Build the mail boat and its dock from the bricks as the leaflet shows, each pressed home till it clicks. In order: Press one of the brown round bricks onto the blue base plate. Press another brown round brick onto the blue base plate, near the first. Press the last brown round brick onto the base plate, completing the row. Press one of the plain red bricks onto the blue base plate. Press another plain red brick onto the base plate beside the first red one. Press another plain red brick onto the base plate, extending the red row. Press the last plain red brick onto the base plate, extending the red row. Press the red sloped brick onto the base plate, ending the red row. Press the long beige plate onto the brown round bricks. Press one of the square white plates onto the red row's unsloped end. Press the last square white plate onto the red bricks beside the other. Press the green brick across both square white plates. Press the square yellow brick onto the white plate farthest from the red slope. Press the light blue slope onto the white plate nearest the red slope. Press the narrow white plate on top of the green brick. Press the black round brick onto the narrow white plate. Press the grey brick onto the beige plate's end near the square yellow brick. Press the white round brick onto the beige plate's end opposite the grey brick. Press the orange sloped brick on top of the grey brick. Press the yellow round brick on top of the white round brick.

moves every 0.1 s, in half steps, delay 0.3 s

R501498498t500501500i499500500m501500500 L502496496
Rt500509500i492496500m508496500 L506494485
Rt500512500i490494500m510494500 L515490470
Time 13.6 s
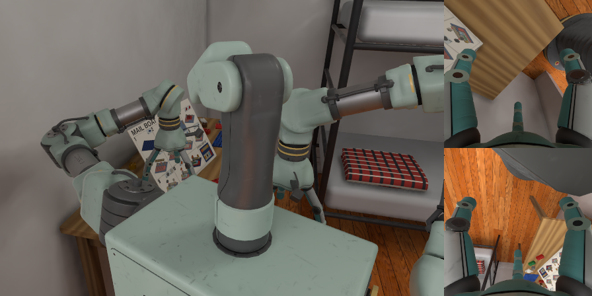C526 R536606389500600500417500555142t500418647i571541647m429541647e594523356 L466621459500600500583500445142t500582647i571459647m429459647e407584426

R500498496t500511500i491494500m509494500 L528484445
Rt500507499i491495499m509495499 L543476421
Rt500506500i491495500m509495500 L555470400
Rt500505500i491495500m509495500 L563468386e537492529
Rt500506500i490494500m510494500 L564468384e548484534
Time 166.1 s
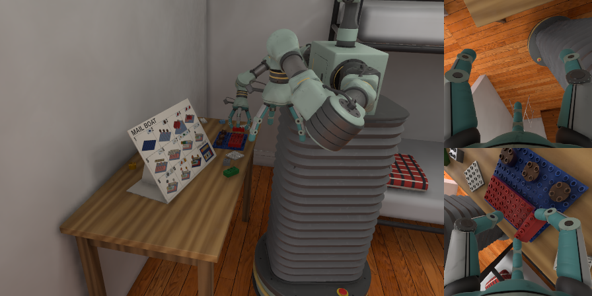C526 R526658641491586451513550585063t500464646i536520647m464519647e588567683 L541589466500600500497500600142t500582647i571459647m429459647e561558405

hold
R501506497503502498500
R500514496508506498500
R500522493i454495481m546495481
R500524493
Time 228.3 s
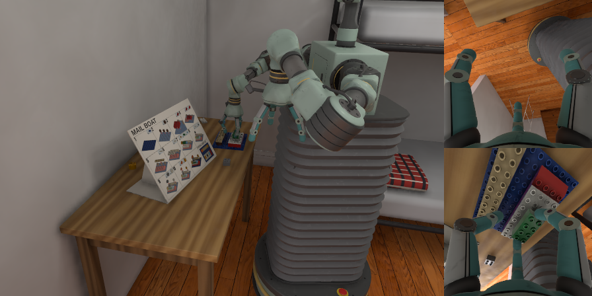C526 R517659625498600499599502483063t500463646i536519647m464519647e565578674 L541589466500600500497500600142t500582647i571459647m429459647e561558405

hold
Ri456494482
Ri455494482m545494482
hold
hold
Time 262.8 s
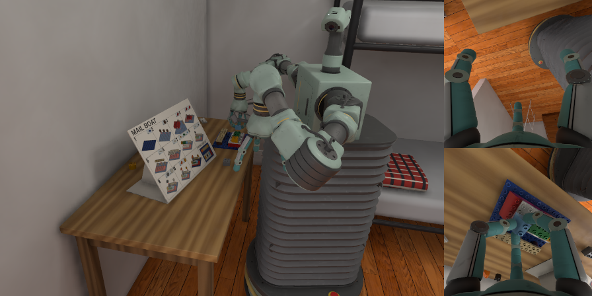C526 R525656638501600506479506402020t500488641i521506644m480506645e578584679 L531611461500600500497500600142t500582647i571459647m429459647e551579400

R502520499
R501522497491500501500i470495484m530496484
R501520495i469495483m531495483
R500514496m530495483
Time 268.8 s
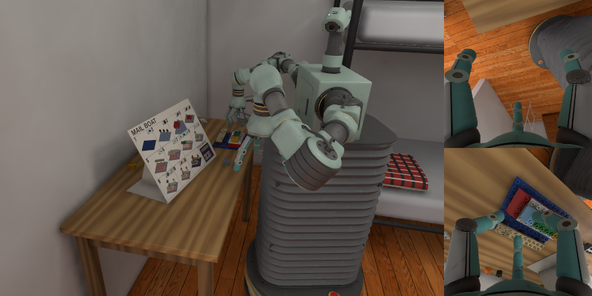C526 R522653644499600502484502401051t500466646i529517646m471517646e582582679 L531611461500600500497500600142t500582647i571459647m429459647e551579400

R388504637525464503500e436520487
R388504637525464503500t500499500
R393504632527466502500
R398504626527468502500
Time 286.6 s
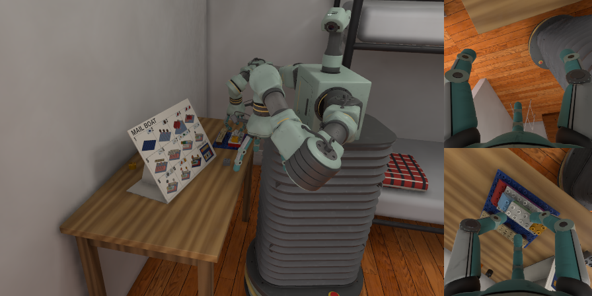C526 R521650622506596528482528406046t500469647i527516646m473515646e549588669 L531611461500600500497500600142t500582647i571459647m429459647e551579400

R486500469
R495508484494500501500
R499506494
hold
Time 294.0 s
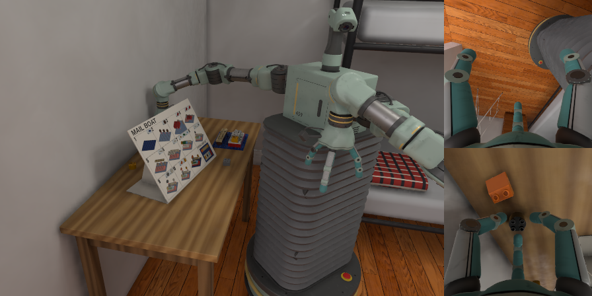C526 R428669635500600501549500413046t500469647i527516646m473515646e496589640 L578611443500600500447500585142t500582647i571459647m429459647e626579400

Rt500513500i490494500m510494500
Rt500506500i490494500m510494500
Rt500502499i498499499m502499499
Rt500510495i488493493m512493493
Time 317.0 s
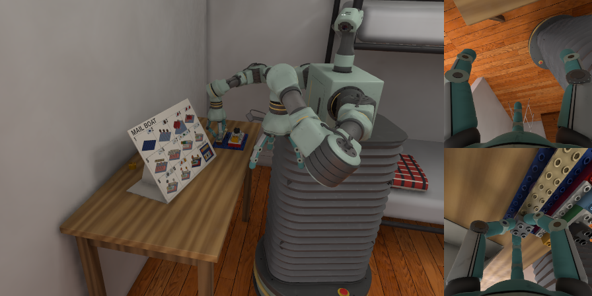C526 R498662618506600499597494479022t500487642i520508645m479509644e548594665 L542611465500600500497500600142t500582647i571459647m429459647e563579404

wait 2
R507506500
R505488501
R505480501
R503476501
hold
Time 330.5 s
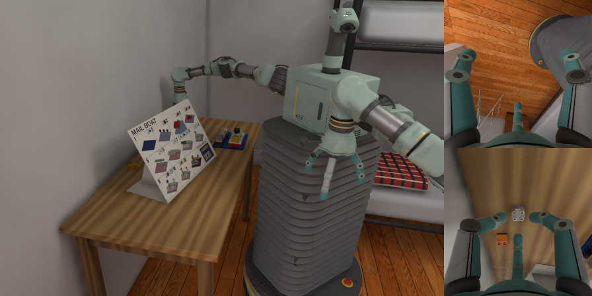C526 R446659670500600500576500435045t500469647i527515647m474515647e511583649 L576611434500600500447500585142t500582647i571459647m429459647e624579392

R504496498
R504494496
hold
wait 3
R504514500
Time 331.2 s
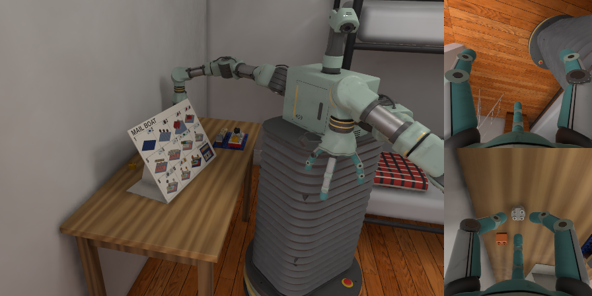C526 R446659670500600500576500435045t500469647i527515647m474515647e511583649 L576611434500600500447500585142t500582647i571459647m429459647e624579392

R504534500
R504548500
R504550500
R504542500
R504532500
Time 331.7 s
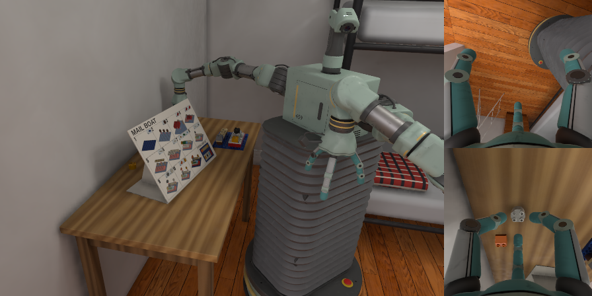C526 R446662670500600500576500435045t500469647i527515647m474515647e511583649 L576611434500600500447500585142t500582647i571459647m429459647e624579392

R502518500
hold
hold
Rt500505500i496498500m504498500
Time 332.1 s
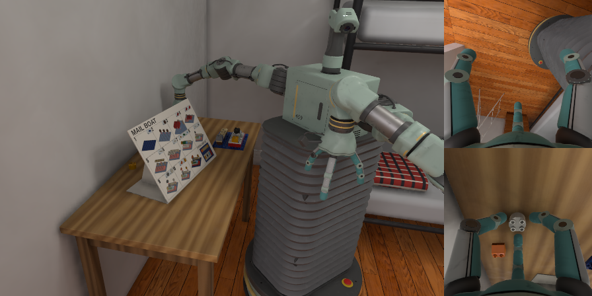C526 R446669670500600500576500435045t500469647i527515647m474515647e507583646 L576611434500600500447500585142t500582647i571459647m429459647e624579392

Rt500513500i489494500m511494500
Rt500513500i489494500m511494500
Rt500503499i497498499m503498499
Rt500507496i490494495m510494495
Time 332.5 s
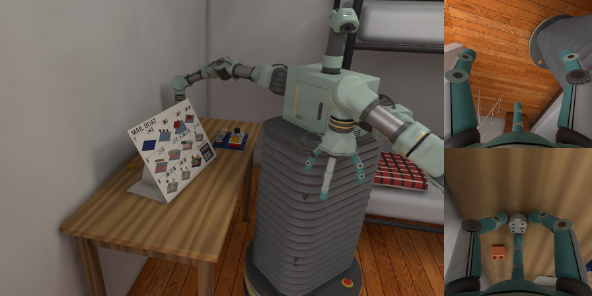C526 R446670670500600500576500435041t500472647i525514647m476514647e506583645 L576611434500600500447500585142t500582647i571459647m429459647e624579392

Rt500516492i480488488m520488488
Rt500524487i471484481m528483481
Rt500523488
Rm527484482
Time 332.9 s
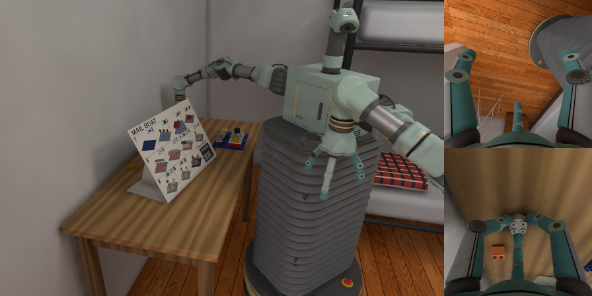C526 R446670670500600500576500435027t500479646i519511646m481511646e506583645 L576611434500600500447500585142t500582647i571459647m429459647e624579392

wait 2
R504476498
R508452496
R520422490
R536404485
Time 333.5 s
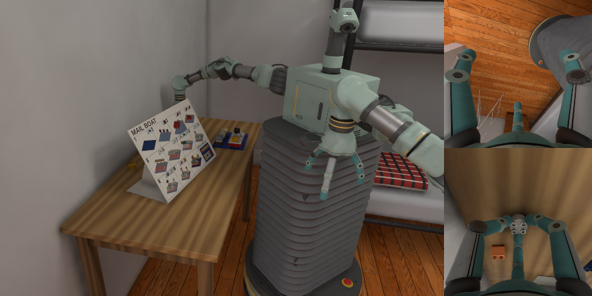C526 R446670670500600500576500435025t500481646i518511646m482511646e506583645 L576611434500600500447500585142t500582647i571459647m429459647e624579392

R568406477e609532566
R597418470502502500500e627534566
R625440464e643532562
R645462457502504500500e647532553
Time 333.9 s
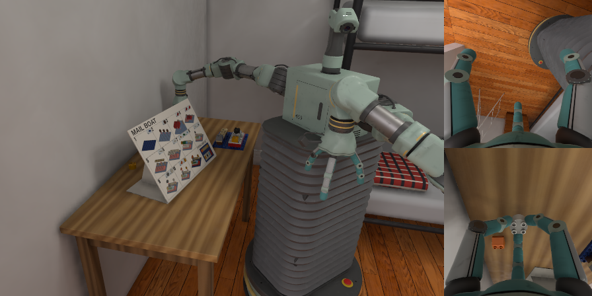C526 R448661668500600499576499435025t500481646i518511646m482511646e514584651 L576611434500600500447500585142t500582647i571459647m429459647e624579392

R655478451e651524543
R659490447e647520531
R655496447500502498500
R647500449500502498500
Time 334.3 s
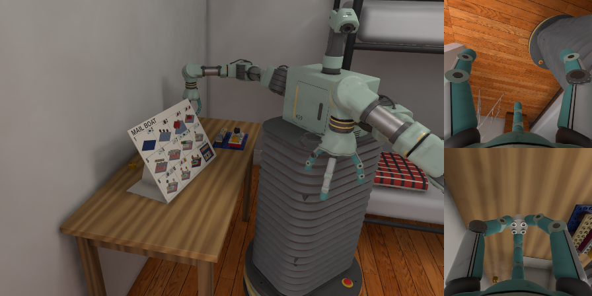C526 R464651663499600500576501435025t500481646i518511646m482511646e535590661 L576611434500600500447500585142t500582647i571459647m429459647e624579392

R631508454
R615516460498502498500e604510500
R593528466e578518495
R570536475e562526493
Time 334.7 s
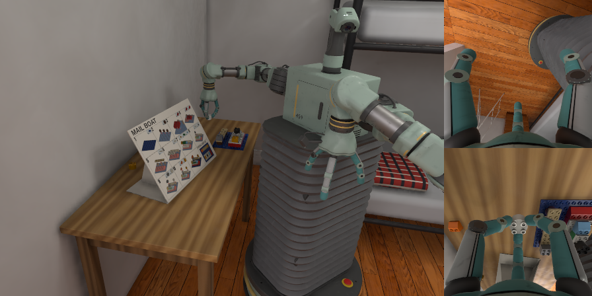C526 R488650656499600501575502433025t500481646i518511646m482511646e558593666 L576610434500600500447500585142t500582647i571459647m429459647e624579392

R546538483e536528491
R526536492
R512526496
R506516500
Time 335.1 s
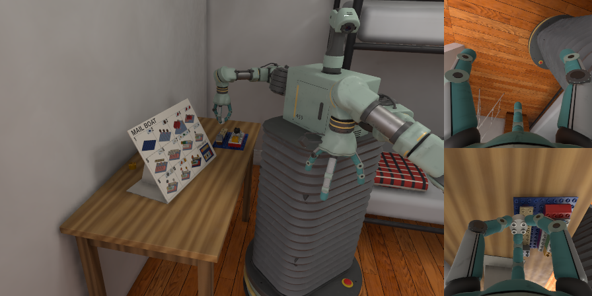C526 R504654650499600501574502433025t500481646i518511646m482511646e573595665 L576611434500600500447500585142t500582647i571459647m429459647e624579392

hold
R502502502
R502500500
hold
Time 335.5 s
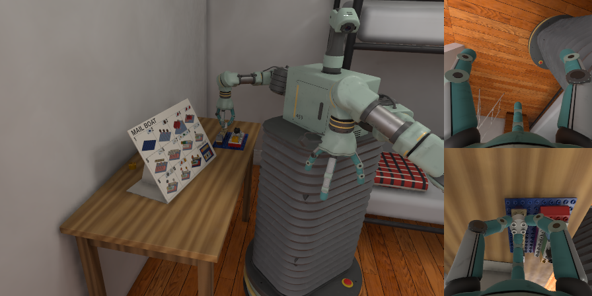C526 R507659649499600501574501433025t500481646i518511646m482511646e576599664 L576611434500600500447500585142t500582647i571459647m429459647e624579392

hold
hold
hold
Rt500521489i473483482m528485482
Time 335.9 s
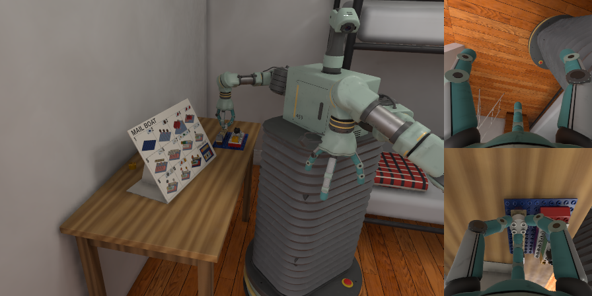C526 R507659649500600501574501433025t500481646i518511646m482511646e576599664 L576611434500600500447500585142t500582647i571459647m429459647e624579392

hold
R500498502
hold
hold
hold
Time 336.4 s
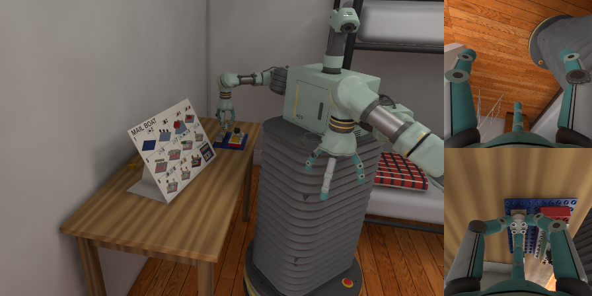C526 R507659649500600501574501433025t500481646i519510646m483511646e576599664 L576611434500600500447500585142t500582647i571459647m429459647e624579392

R502504502500502500500
R502508502500504498500
R502512502
R502512500
R502508500500502500500
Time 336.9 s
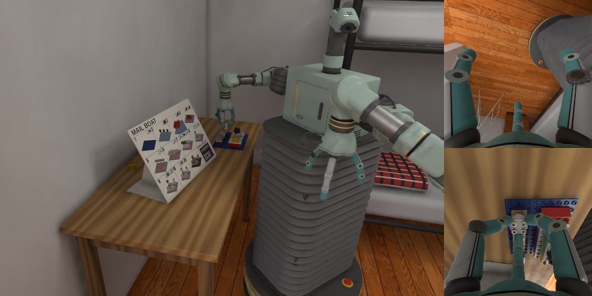C526 R507659649500600501574501433025t500480646i519510646m483511646e575599664 L576611434500600500447500585142t500582647i571459647m429459647e624579392

Ri472485481m526484482
hold
hold
hold
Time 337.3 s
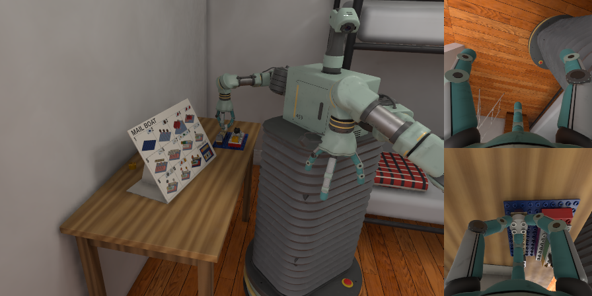C526 R507661650500600501573500431025t500480646i519510646m483511646e575600664 L576611434500600500447500585142t500582647i571459647m429459647e624579392

R502498500
R504498498
hold
hold
R502498498500502500500
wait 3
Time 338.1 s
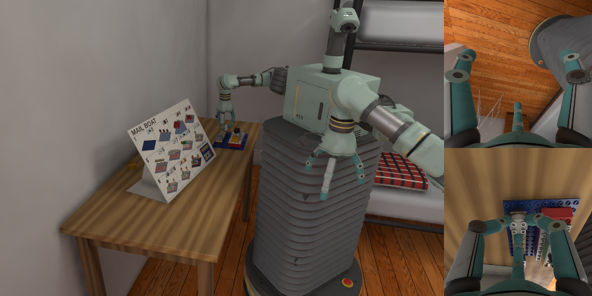C526 R507661649500600501572500431025t500480646i519510646m483511646e575600664 L576611434500600500447500585142t500582647i571459647m429459647e624579392

R502506500
R504512502
R504518502e504518496
R504520502e502524494
R504518502e502518496
hold
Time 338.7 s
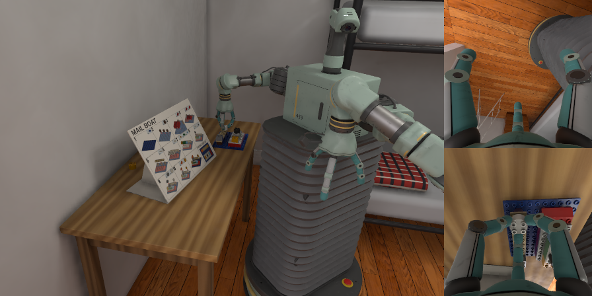C526 R507662649500600501572500430025t500480646i519510646m483511645e575600664 L576611434500600500447500585142t500582647i571459647m429459647e624579392

hold
hold
hold
R502506502t500511495i485492493m514491493
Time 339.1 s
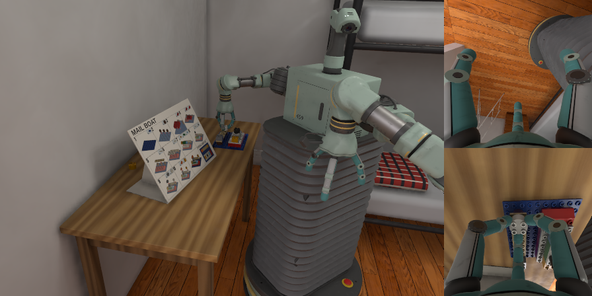C526 R507663649500600501572501430025t500480646i519510645m483511645e575602664 L576611434500600500447500585142t500582647i571459647m429459647e624579392

R502500500t500499500i499500500m501500500
R502498500t500499500i501501500m499501500
R502498500t500498500i502501500m498501500
Rt500497500i502502500m497502500
R502496500t500494500i505503500m495503500
R502494500t500494500
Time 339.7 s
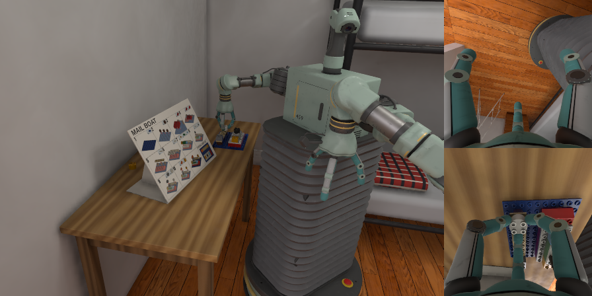C526 R507663649500600501572500430029t500478646i521511646m481511646e575601664 L576611434500600500447500585142t500582647i571459647m429459647e624579392

Ri503502501m496502501
R500492500
R500490500
R500488500
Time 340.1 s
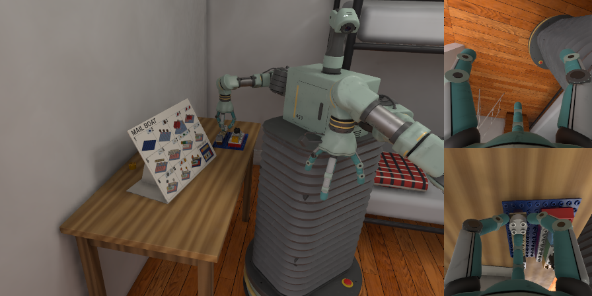C526 R507662649501600501572500430039t500473646i525513646m477514646e575600664 L576611434500600500447500585142t500582647i571459647m429459647e624579392

R502486500
hold
hold
hold
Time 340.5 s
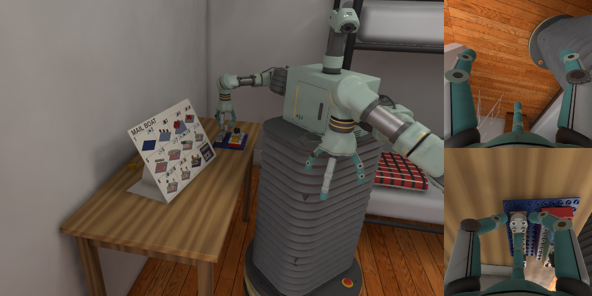C526 R507661649501600501572500430043t500471646i526514647m475515646e575600664 L576611434500600500447500585142t500582647i571459647m429459647e624579392

hold
R500478502t500495501i504503500m496502500
R494458502500502500500t500487501i511507500m488506500e494474506
R468440505500512500500t500481500i516510500m483509500e462462509
R436438505500524500500
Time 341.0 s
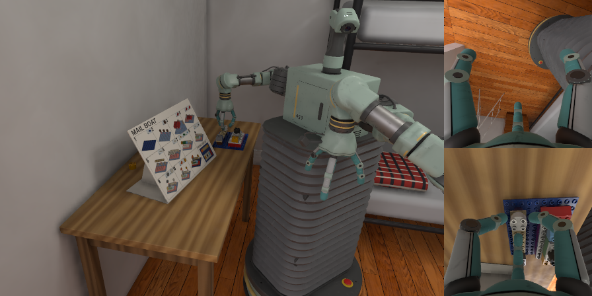C526 R507660649500600501572500430043t500471646i526514647m475515646e575599665 L576611434500600500447500585142t500582647i571459647m429459647e624579392

R394454508500540500500
R364474510500552500500e362462500
R342490513500560502500e350470491
R336498513500564502500e340480477
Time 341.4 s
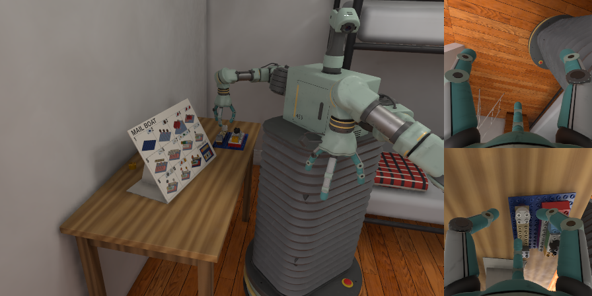C526 R503653649500600501568500427076t500453647i540523647m460523647e571594666 L576611434500600500447500585142t500582647i571459647m429459647e624579392

R334502515500564502500e343476467
R336502513500564502500e339478453
R342504513502560502500
R352502513502558502500
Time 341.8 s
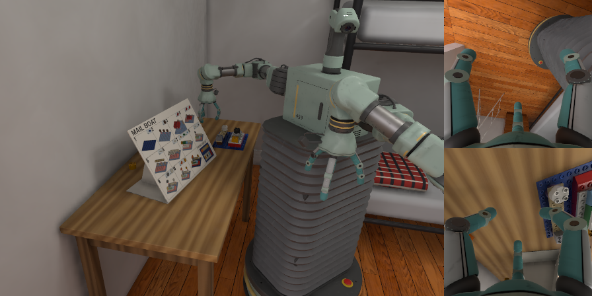C526 R480651651501600500544500410082t500451646i542525647m458524647e549588665 L576611434500600500447500585142t500582647i571459647m429459647e624579392

R368506512502552504500
R386510510502546504500
R408518508502536504500
R428524507502528502500
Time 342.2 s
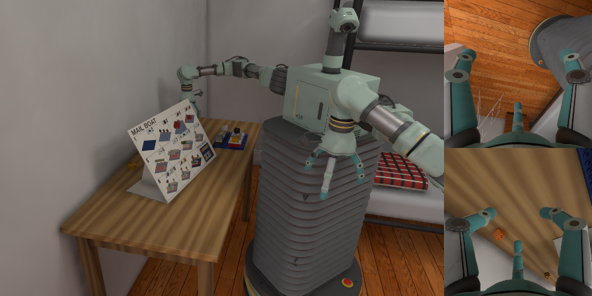C526 R455652653501600499512499401082t500451646i542525647m457524647e524584657 L576610434500600500447500585142t500582647i571459647m429459647e624579392

R454528507502518502500
R472526504
R490518502
R498508500500502502500
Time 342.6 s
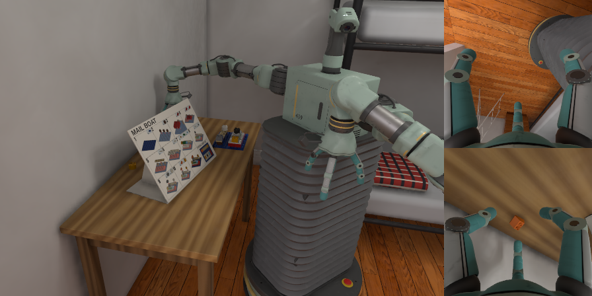C526 R439655655501600500490500401082t500451646i542525647m457524647e507581646 L576611434500600500447500585142t500582647i571459647m429459647e624579392

hold
hold
hold
hold
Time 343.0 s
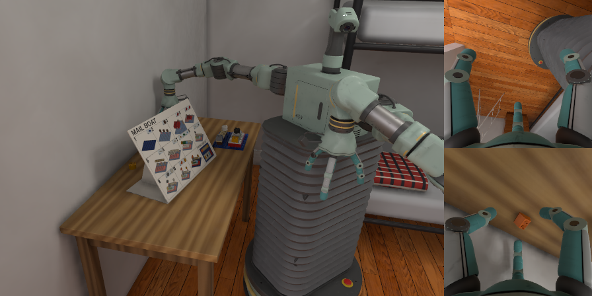C526 R435659655500600500485500401082t500451646i542525647m457524647e502582641 L576611434500600500447500585142t500582647i571459647m429459647e624579392

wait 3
R502514498
R502532498
R502548498
R502550500
R502542498
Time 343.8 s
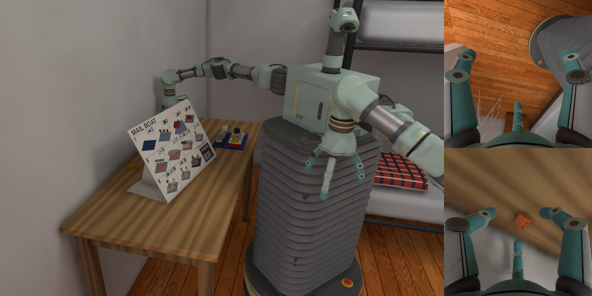C526 R435659655500600500485500401082t500451646i542525647m457524647e502582641 L576611434500600500447500585142t500582647i571459647m429459647e624579392

R504532498t500504500i496498500m504498500
R504518498t500512500i490494500m510494500
Rt500512500i490494500m510494500
R502500496t500512500i490494500m510494500
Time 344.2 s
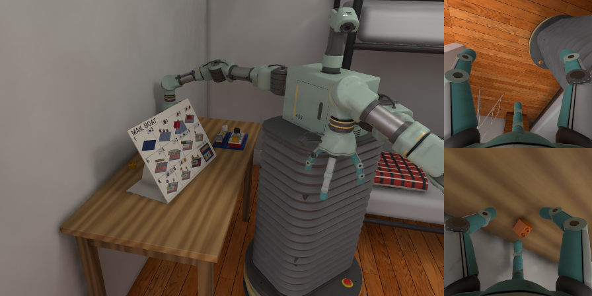C526 R435667655500600500485500401082t500451646i542525647m457524647e500585639 L576611434500600500447500585142t500582647i571459647m429459647e624579392

R502496496t500504500i496498500m504498500
R502496494t500507499i491495498m509495498
Rt500503500i497498500m503499500
R502496496t500504500i496498500m504498500
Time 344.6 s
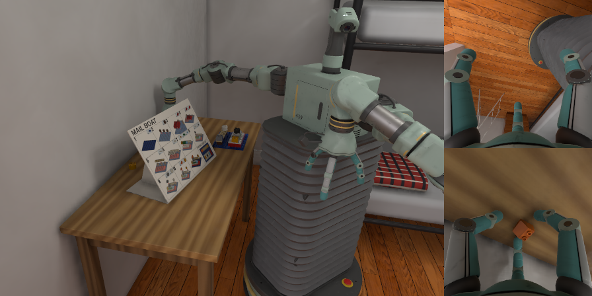C526 R435670655500600500485500401058t500464646i532519647m467519647e499586638 L576611434500600500447500585142t500582647i571459647m429459647e624579392

R502496496t500507498i491495497m509495497
R502496496t500501500i499499500m501499500
R502496494t500505499i493496498m506496498
Rt500497502i503502502m497502502
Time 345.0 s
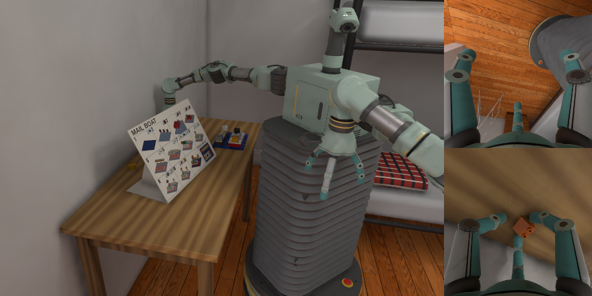C526 R435670654500600500485500401046t500469646i527516646m473516646e499586638 L576611434500600500447500585142t500582647i571459647m429459647e624579392

R502496496t500498501
R502496496t500497501
R502496496
R502496494
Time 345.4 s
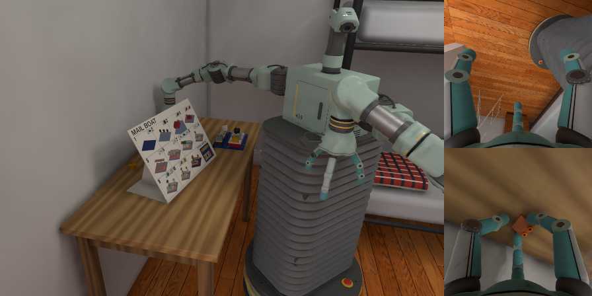C526 R435670653500600500485500401037t500474646i523513646m477513645e499586638 L576611434500600500447500585142t500582647i571459647m429459647e624579392

hold
R502496496
hold
Rt500504500i496497500m504498500
